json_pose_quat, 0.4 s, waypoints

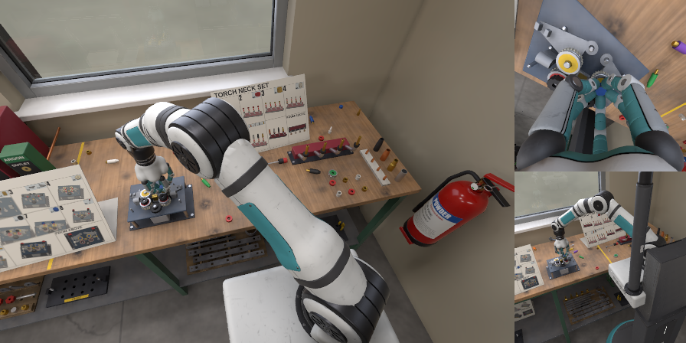R 567 395 973, 0 0 -100, -27 -96 0, 15, tips 0 -15 146, 15 -5 146, 9 13 146, -9 13 146, -14 -4 147. Base. Camera 15 173 1702, 59 -14 -80, -23 -97 0
{"arm": {"position": [0.567, 0.395, 0.973], "rotation": [0.000, -0.991, 0.137, 0.001], "gripper": 0.015, "thumb": [0.000, -0.015, 0.146], "index": [0.015, -0.005, 0.146], "middle": [0.009, 0.013, 0.146], "ring": [-0.009, 0.013, 0.146], "little": [-0.014, -0.004, 0.147]}, "base": [0.000, 0.000, 0.000]}

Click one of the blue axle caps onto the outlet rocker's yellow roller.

{"arm": {"position": [0.567, 0.395, 0.965], "gripper": 0.000, "thumb": [0.001, -0.007, 0.142], "index": [0.005, -0.003, 0.141], "middle": [0.001, 0.004, 0.140], "ring": [-0.002, 0.006, 0.141], "little": [-0.005, -0.001, 0.141]}}
